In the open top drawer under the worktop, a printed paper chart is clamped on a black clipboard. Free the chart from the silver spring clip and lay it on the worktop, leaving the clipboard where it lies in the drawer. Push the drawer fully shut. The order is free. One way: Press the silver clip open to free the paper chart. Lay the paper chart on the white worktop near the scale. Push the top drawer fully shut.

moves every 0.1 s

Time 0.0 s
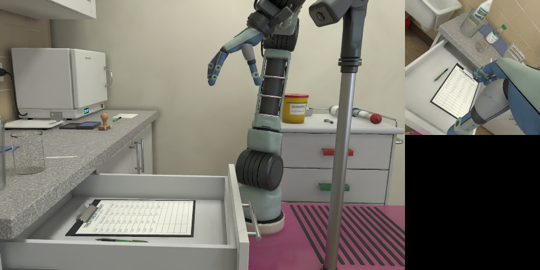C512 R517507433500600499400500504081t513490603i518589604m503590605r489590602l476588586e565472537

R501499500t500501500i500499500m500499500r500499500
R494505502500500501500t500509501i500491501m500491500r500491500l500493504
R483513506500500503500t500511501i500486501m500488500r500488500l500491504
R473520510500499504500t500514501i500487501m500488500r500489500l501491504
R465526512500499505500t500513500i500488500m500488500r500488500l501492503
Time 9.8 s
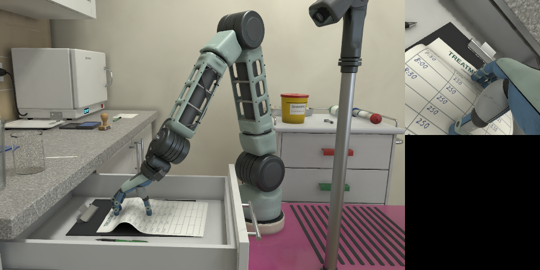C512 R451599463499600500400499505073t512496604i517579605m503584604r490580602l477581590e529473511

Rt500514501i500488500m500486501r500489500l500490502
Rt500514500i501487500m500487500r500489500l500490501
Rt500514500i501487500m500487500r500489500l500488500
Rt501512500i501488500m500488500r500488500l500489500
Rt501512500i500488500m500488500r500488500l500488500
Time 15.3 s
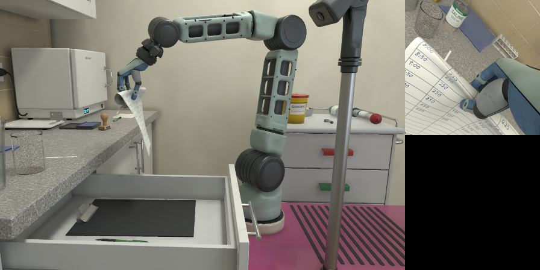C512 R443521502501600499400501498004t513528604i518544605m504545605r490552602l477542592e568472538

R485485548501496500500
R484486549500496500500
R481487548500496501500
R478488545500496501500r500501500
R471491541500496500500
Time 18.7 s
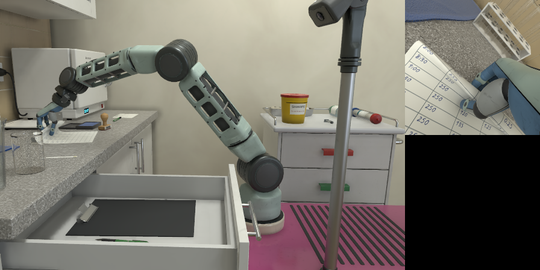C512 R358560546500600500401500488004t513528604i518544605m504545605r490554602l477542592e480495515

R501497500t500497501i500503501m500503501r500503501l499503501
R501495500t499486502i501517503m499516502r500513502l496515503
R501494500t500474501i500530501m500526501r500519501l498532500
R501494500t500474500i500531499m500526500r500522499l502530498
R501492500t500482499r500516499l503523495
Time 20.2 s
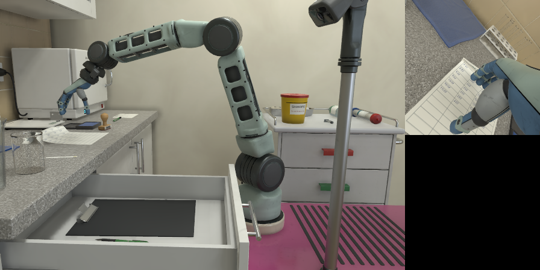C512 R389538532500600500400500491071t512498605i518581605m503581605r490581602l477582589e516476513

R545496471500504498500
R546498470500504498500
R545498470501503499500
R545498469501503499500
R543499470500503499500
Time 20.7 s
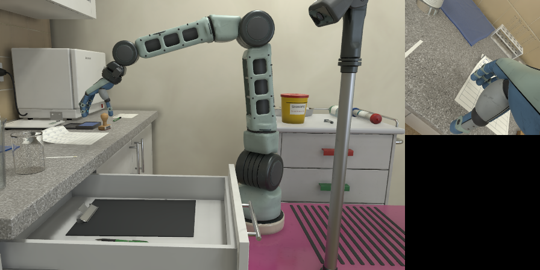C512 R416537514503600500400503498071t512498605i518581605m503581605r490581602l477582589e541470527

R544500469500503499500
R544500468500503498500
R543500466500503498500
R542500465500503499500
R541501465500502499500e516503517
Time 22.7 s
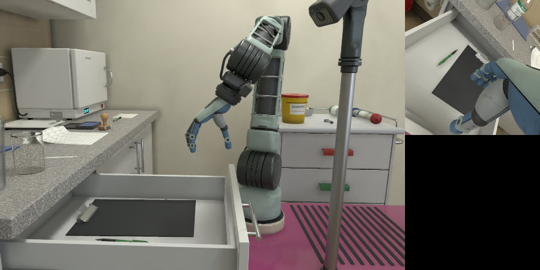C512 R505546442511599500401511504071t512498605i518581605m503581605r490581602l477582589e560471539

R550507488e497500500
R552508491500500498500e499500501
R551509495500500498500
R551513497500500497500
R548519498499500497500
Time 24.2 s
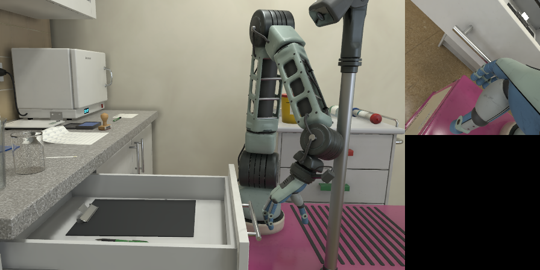C512 R553595439518598500402518504071t512498605i518581605m503581605r490581602l477582589e553471514

R500504500
hold
hold
R495499501
R489499501
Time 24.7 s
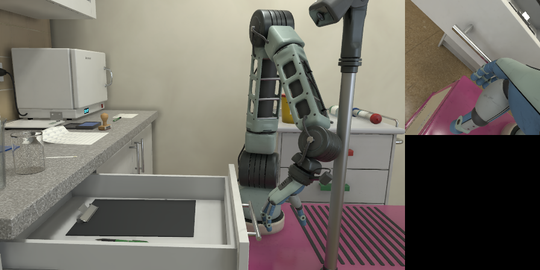C512 R552595439518598500402518504071t512498605i518581605m503581605r490581602l477582589e552471513

R486499501
R484500501
R480500501
R473500501
R464500502m500506500
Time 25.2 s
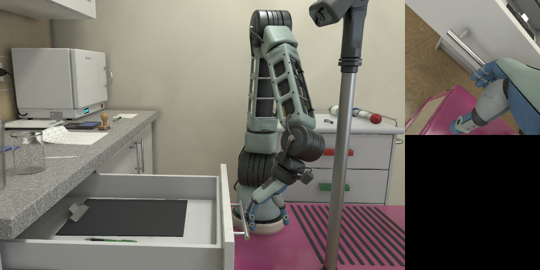C512 R540595440517598499402517504068t512498605i518581605m503576605r490581602l477582589e552471515

R457500503
R450501503m501508500
R446501503m500508499
R445500503m501508499
R445500502m500507499
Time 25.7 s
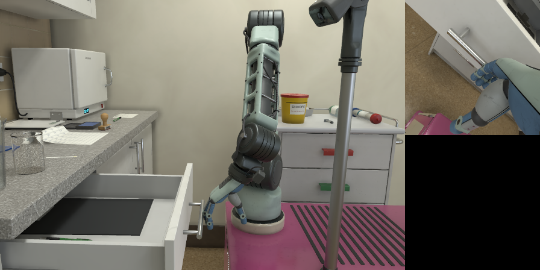C512 R512595441517598499402517504070t512498605i518581605m503580606r490581602l477582589e548471515

R445500502
R445500503m501506498
R445500503
R446500502
R446499502500500500500
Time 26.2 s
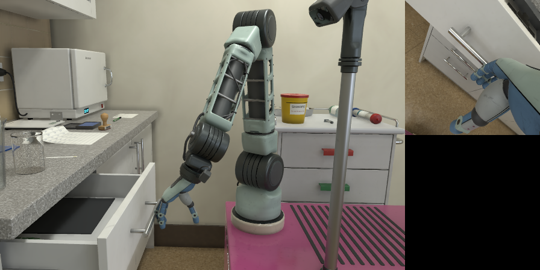C512 R482595442517598499402517504071t512498605i518581605m503582605r490581602l477582589e539472510

R446499502e480505485
R447499502
R446499502
R446499502m500504500
R449500502
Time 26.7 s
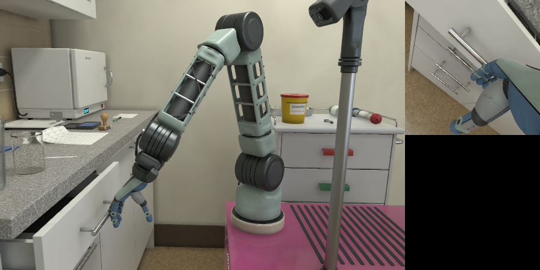C512 R453595443517599500402517504071t512498605i518581605m503582605r490581602l477582589e527475502

R455500502
R464500501
R474499501m500502500
R482499501m500501500
R491499500m500498500
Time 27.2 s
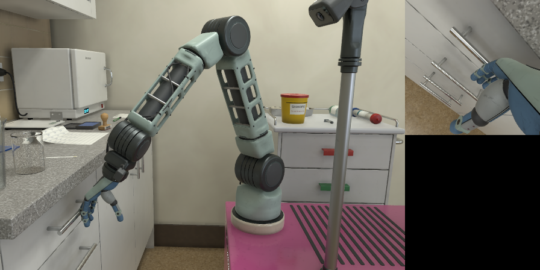C512 R437595444517599500402517504072t512498605i518581605m503585605r490581602l477582589e517478499

Rm500497500
Rm500497500
hold
R504498500
R517493499
R531487499
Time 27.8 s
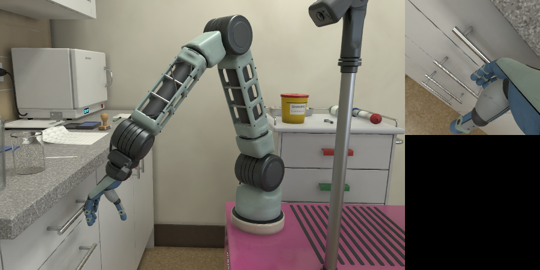C512 R439594444517599499402517504071t512498605i518581605m503581605r490581602l477582589e518478500

R542482499
R545481498
R540483498
R531487499
R518492499
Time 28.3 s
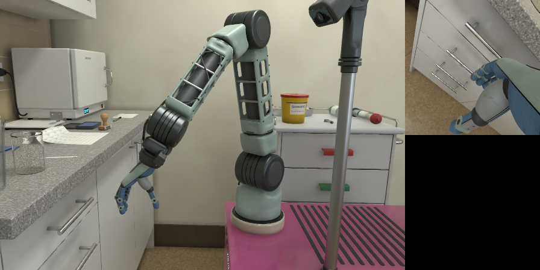C512 R461586443517599499402517504071t512498605i518581605m503581605r490581602l477582589e533473508

hold
hold
hold
hold
hold
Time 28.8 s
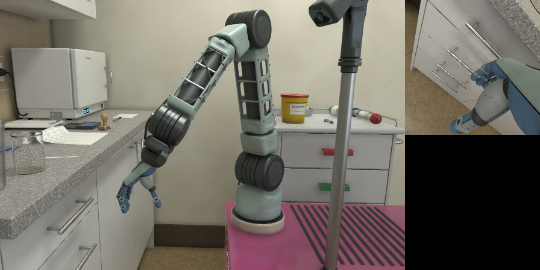C512 R462585443517599499402517504071t512498605i518581605m503581605r490581602l477582589e534473509

hold
hold
hold
hold
hold
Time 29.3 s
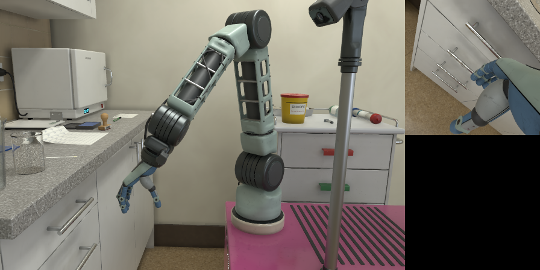C512 R462585443517599499402517504071t512498605i518581605m503581605r490581602l477582589e534473509

done
